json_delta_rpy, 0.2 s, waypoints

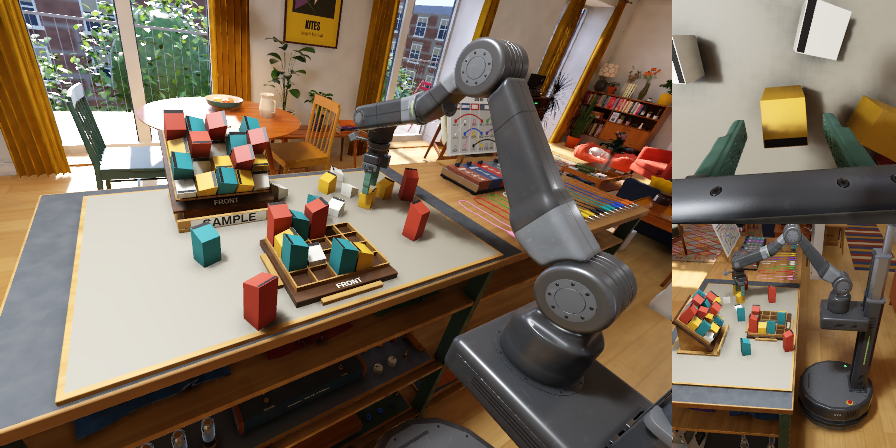R 697 1 87, 0 0 -100, 60 -80 0, 72. Base. Camera -74 625 515, 71 -48 -51, -48 -87 14

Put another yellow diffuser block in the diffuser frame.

{"arm": {"position": {"x": 0.6, "y": -0.5, "z": -16.7}, "rotation": {"roll": 0.0, "pitch": -0.1, "yaw": 0.0}}, "base": {"forward": 0.0, "left": -0.1, "turn_left": 0.0}}
